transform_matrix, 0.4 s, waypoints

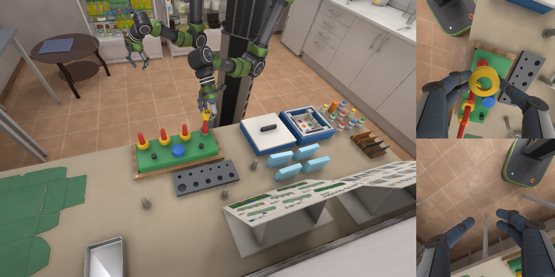R 396 -391 212, 0 0 -100, -37 93 0, 37, tips 0 -28 146, 12 27 147, -12 26 147. L 525 128 214, 1 0 -100, 50 87 1, 44, tips 0 30 145, 12 -31 147, -12 -31 147. Base. Camera 1076 426 814, -56 -29 -78, -51 86 4
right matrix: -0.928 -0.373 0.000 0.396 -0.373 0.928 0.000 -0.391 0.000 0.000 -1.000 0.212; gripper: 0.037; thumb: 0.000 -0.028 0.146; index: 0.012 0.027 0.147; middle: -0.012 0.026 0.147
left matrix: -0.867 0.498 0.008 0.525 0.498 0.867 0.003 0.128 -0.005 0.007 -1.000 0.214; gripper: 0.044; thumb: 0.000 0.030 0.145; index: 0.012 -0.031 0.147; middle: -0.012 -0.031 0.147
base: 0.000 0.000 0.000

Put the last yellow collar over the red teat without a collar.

right matrix: -0.928 -0.373 0.000 0.397 -0.373 0.928 -0.001 -0.391 0.000 -0.001 -1.000 0.212; gripper: 0.038; thumb: 0.000 -0.029 0.146
left matrix: -0.873 0.488 0.002 0.523 0.488 0.873 -0.001 0.118 -0.002 0.001 -1.000 0.152; gripper: 0.029; thumb: 0.000 0.015 0.141; index: 0.012 -0.018 0.144; middle: -0.012 -0.017 0.144
base: 0.000 0.000 0.001
